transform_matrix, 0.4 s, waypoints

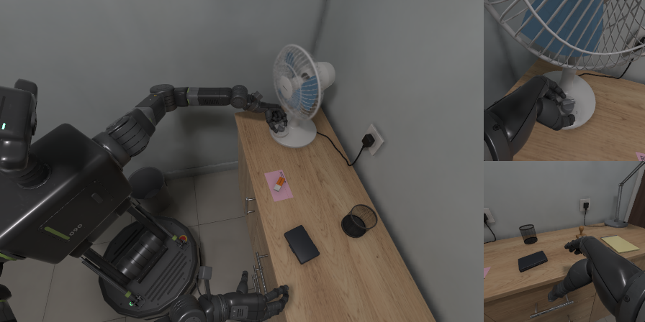R 577 147 101, 6 73 -68, 95 18 26, 96, tips 15 -12 123, 21 106 124, 4 106 125, -13 107 122, -28 104 102. L 322 715 49, 69 -20 -70, -28 -96 0, 26, tips 16 -19 125, 15 -75 125, 6 -44 74, -10 -40 66, -21 -39 59. Camera 585 24 845, -31 47 -83, 83 56 0
right matrix: -0.312 0.948 0.056 0.577 0.664 0.176 0.727 0.147 0.679 0.264 -0.685 0.101; gripper: 0.096; thumb: 0.015 -0.012 0.123; index: 0.021 0.106 0.124; middle: 0.004 0.106 0.125; ring: -0.013 0.107 0.122; little: -0.028 0.104 0.102
left matrix: 0.668 -0.278 0.690 0.322 -0.194 -0.961 -0.199 0.715 0.718 -0.001 -0.696 0.049; gripper: 0.026; thumb: 0.016 -0.019 0.125; index: 0.015 -0.075 0.125; middle: 0.006 -0.044 0.074; ring: -0.010 -0.040 0.066; little: -0.021 -0.039 0.059

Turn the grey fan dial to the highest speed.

left matrix: 0.695 -0.009 0.719 0.323 -0.004 -1.000 -0.009 0.714 0.719 0.004 -0.695 0.049; thumb: 0.015 -0.018 0.125; little: -0.021 -0.039 0.060
